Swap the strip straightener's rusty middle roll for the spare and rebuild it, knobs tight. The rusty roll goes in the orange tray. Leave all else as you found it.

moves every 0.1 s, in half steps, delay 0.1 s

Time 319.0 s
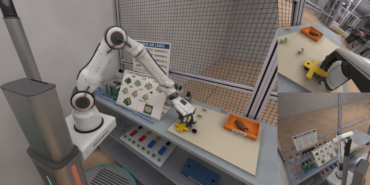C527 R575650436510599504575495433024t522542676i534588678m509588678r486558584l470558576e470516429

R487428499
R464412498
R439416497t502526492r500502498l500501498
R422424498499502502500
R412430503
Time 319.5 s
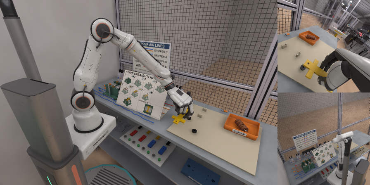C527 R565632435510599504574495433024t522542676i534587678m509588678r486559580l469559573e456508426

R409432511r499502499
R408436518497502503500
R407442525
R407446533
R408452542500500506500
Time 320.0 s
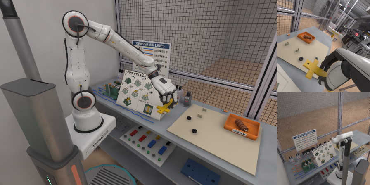C527 R540615440511599502573493432024t521542676i534587678m509588678r485561579l469559572e430501418

R410456552
R415462558499500504500
R417468565
R420472568500500506500
R420474571
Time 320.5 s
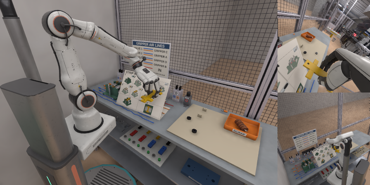C527 R517606455510599501572493431024t521542676i534587678m509588678r485561579l469559572e416501409

R420476574500498506500
R420478574
R419478572
R419478572500498506500
R418478570
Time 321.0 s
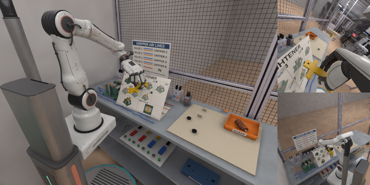C527 R494600475509600500573493432024t521542676i534587678m509588678r485561579l469559572e418501407

R417478568
R415478567500498506500
R414478566
R415480564
R414480563500498506500
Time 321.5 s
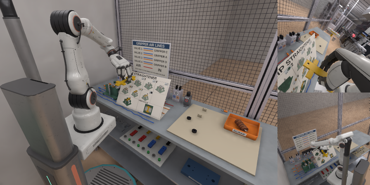C527 R471595493508600499574493433024t521542676i534587678m509588678r485561579l469559572e422501415

R412480564
R415484567500498503500
R419492572500496503500
R426502579
R437514585502498504500
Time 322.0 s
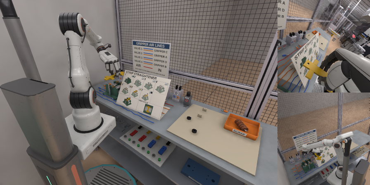C527 R447592512507600498575493434024t521542676i534587678m509588678r485561579l469559572e421502430

R450526589
R465538592502498504500
R479548591502500504500
R494556590502500504500
R507562586
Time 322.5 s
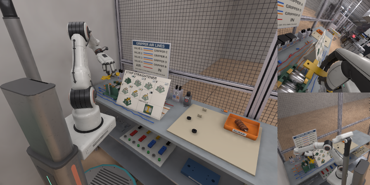C527 R436603537505600496575494434024t521542676i534587678m509588678r485561579l469559572e417512456

R516562580
R516556570
R515544556
R512526535
R507508514
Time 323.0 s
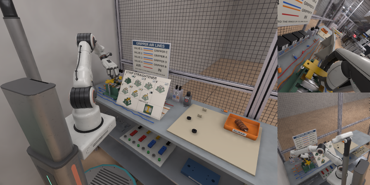C527 R439619556504600496575494434024t521542676i534587678m509588678r485561579l469559572e416527477

R503496500502500501500
R503492497502500501500
hold
hold
hold
R504494495
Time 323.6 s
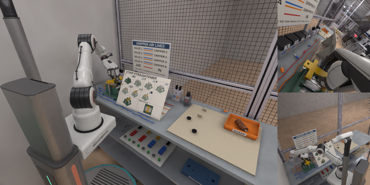C527 R440619557504600497575495434024t521542676i534587678m509588678r485561579l469559572e417528478

hold
hold
hold
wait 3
R505502497
R508510497
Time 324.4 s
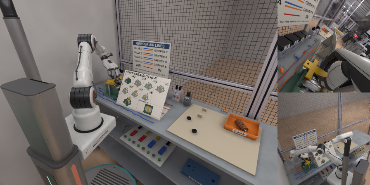C527 R440619557504600497575495434024t521542676i534587678m509588678r485561579l469559572e417528478

R507512495
R503508497
R498504499
R497500500
R497498500
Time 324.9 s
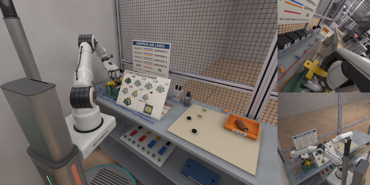C527 R441623557504600497575495434024t521542676i534587678m509588678r485561579l469559572e417529479

R497498500i498488496
R498500499
R501500496
R501502496
R503502497
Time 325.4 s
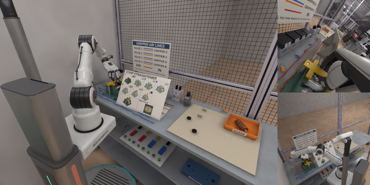C527 R440625558504600497575495434024t522542676i534588678m509588678r485561579l469559572e417530480

R503500497
hold
hold
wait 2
R500500497
R500504497
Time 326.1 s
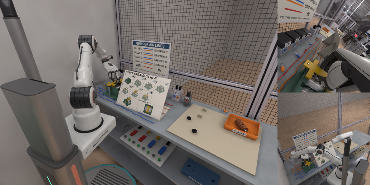C527 R441626558504600497575495434024t522542676i534588678m509588678r485561579l469559572e417530480

R501504496
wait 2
R501498498t502520494i499490497m499490496
Rt501507498i500497499m500497499
Rt500499500i500501500m500501500
Rt500499500i500501500m500501500
Rt500498500i500502500m500502500
Rt500498500i500502500m500502500
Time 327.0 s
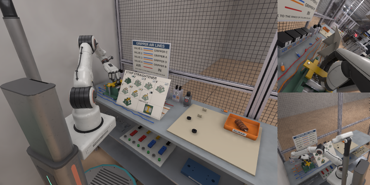C527 R441627558504600497575495434029t521540676i534590678m509590678r485561579l469559572e417530480

R501498496t500495500i500507500m500507500r500499502l500499502
Rt500494500i500508500m500508500
Rt500496500r500497508l501497507
Rt500499500r500498506l501498504
Rr501496507l501498508
Rr501498505
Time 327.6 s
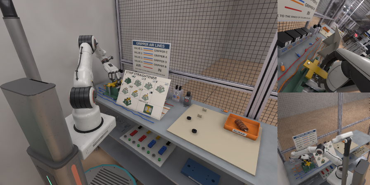C527 R441627557504600497575495434043t521534676i534598678m509599678r486558586l469556578e417530480

Rl501499506
Rr500500503
Rr499501502
R501492498t500499500i500501500r499501502
R501468496
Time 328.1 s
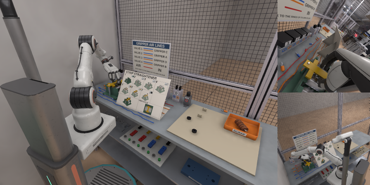C527 R441627557504600497575495434042t521535676i534598678m509599678r486556592l470555584e417530480

R502442489500498500500r500501501
R505430464500492500500
R508434436500484500500
R514440414500478500500
R520446406499476502500
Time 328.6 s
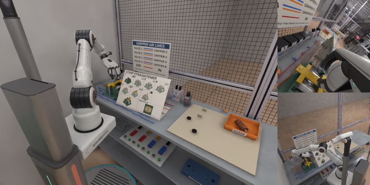C527 R442614550504600498580496440044t521534676i534599678m509599678r486557593l470555585e418520469

R530452407499474502500
R540456408498474499500
R549460410498474499500
R559464414497472500500
R571470418497472500500
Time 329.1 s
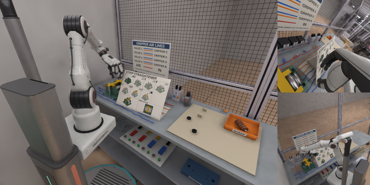C527 R450601526503600500592497462044t521534676i534599678m509599678r486557593l470555585e421504437

R578476425498474499500
R583484432498476499500
R589488437498476499500
R594492444500476497500
R596494448500476497500
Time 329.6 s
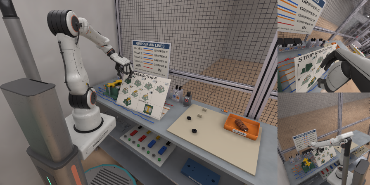C527 R472595506502600500599498487044t521534676i534599678m509599678r486557593l470555585e421501409

R596498448500476497500
R597500446500476497500
R595500445500474497500
R592502442501472496500
R587504443501472496500
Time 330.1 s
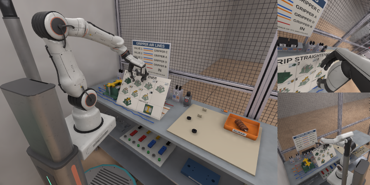C527 R498595492500600500599500512044t521534676i534599678m509599678r486557593l470555585e413503399

R582504442501472496500
R574504445501474496500
R562504450501476498500
R555504455501478498500
R554506457501480496500
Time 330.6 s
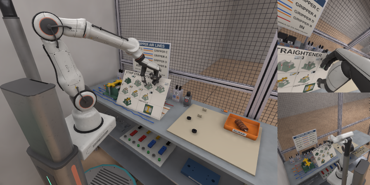C527 R518597478500600501593500538044t521534676i534599678m509599678r486557593l470555585e408503405

R549510455500480497500
R545508457500480497500
R546510456501478498500
R548514454500474500500
R551516457498474499500
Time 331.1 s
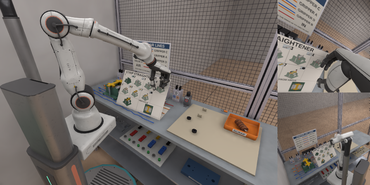C527 R531599466500600501583499556044t521534676i534599678m509599678r486557593l470555585e414501412

R559524456498470499500
R569532454500466500500
R576542458500466500500
R580550463500464500500
R583556471500464500500
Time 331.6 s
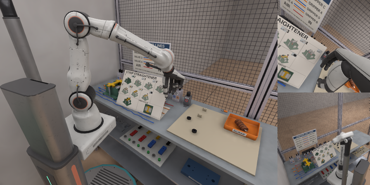C527 R549607454500600501562499579044t521534676i534599678m509599678r486557593l470555585e439502416

R585558478501466498500
R583560484501470498500
R583564490500470497500
R582566494498472499500
R578566499498472499500
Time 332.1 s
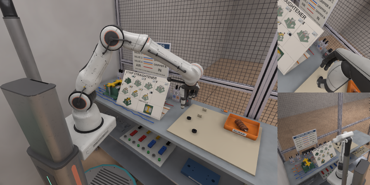C527 R573623448499600501533500594044t521534676i534599678m509599678r486557593l470555585e473517414

R565556501500478497500
R548542502500484497500
R527522502500490497500
R510506501
R500496500
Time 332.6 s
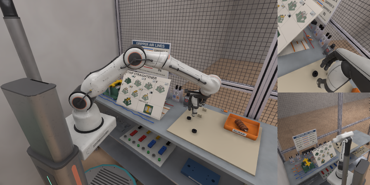C527 R589637448498600500514500599044t521534676i534599678m509599678r486557593l470555585e494537415

hold
hold
hold
hold
R494496500
hold
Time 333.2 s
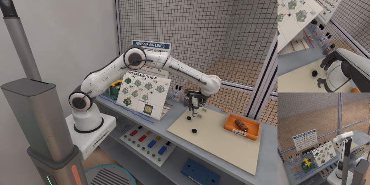C527 R589637448499600500514500599044t521534676i534599678m509599678r486557593l470555585e494537415

R496498502
hold
hold
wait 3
R489516504
R481534507
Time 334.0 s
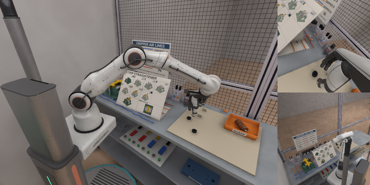C527 R589637448499600500514500599044t521534676i534599678m509599678r486557593l470555585e493536415

R479544509501500498500
R486542504
R492538501
R494532500
R497518500
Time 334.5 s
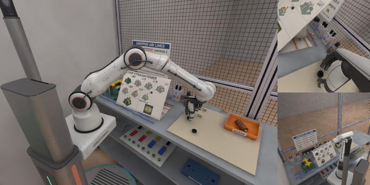C527 R585648450500600500514500599044t521534676i534599678m509599678r486557593l470555585e494537415

R497504500
Rm500501500
hold
Rt500502500i500497500m500497500
Rt500504500i500494500m500495500
Rm500495500
Rt500504500i500494500m500495500
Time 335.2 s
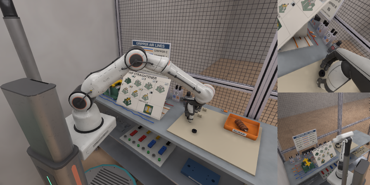C527 R585650450500600500514500599040t521535676i534597678m509596678r486557593l470555585e495538415

Rt500504500i500494500m500495500
Ri500494500m500495500
Rt500504500i500494500m500495500
Rt500504500i500494500m500495500
Rt500504500i500494500m500495500
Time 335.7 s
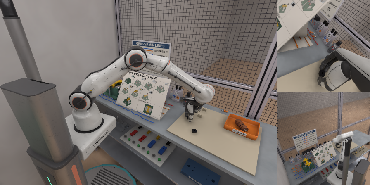C527 R585650450500600500514500599027t521540677i534588678m509589678r486557593l470555585e495538415

Rt500504500i499493500m500494500
Rt500501499i499498499m500499499
Rt501511497i499495497m500496497r500500498l500500498
Rt502521494i498491496m499492496r500500496l501500496
Rt502527492i498488496m499489495r500500496l501501496
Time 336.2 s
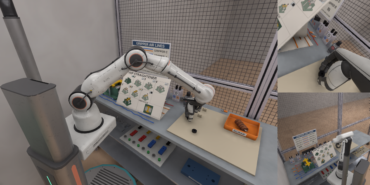C527 R585650450500600501514500599021t521542676i534584678m509585678r486557593l470555584e495538415

Rt502525492r500500496l501501496
Ri497487496r500500496l501501496
Rm500490496r500501496
Rr500501496l501501497
Rr500501496l500501497
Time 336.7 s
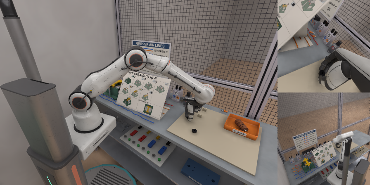C527 R585650450500600500514500599017t521545676i534584678m508584677r486557586l470557578e495538415

R499494502
R499470502t503523493r499501496l500501497
R497442503
R494426519
R492430543t502522493i497486495r500502499l500501499
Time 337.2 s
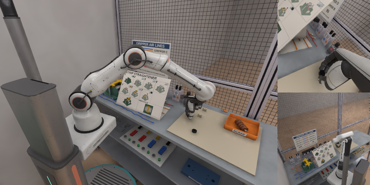C527 R585644450500600501514499599018t521545676i534584679m509584677r486558581l470558574e493536415

R487446576
R481462598499502502500
R476472604r499502499
R473472601500502500500
R466472600501502498500
